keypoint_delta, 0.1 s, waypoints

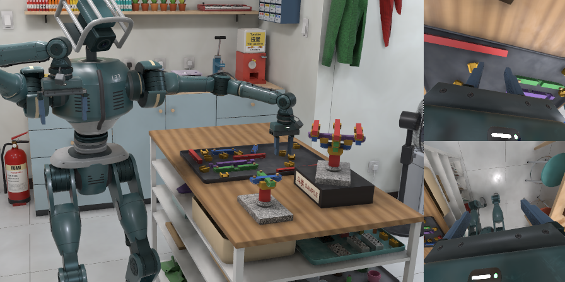R -434 408 1546, 0 100 0, -90 0 -44, 110. L 299 661 2039, -1 100 0, -95 -1 -30, 45. Base. Camera 1551, 1 29 96, 100 -2 0

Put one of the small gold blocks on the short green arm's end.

R500499500 L529522545505500486494500510 B500500500
